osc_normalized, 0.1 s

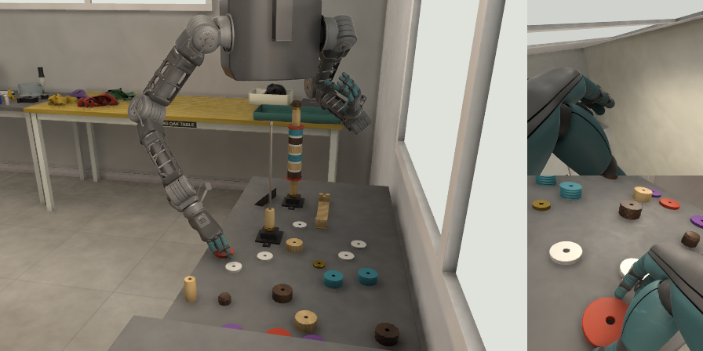R 366 -273 15, -7 38 -92, 98 19 0, 42, tips 15 8 124, 15 85 125, 7 44 75, -10 40 66. L 207 153 492, -18 -76 63, -96 -2 -29, 96, tips 15 12 123, 21 -106 124, 4 -106 125, -13 -107 122. Base. Camera 1545 -536 695, -89 30 -34, 31 95 1

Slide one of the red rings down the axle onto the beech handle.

[0.000, 0.000, 0.000, 0.000, 0.000, 0.000, 0.51, 0.000, 0.011, -0.001, 0.000, -0.007, 0.000, 0.000, 0.000, 0.000, 0.000, 0.000, 0.000, 0.000, 0.000, 0.000, 0.000, 0.000, 0.000, -1.00, 0.000, 0.000, 0.000, 0.000, 0.000, 0.000, 0.000, 0.000, 0.000, 0.000, 0.000, 0.000, 0.000, 0.000, 0.000]
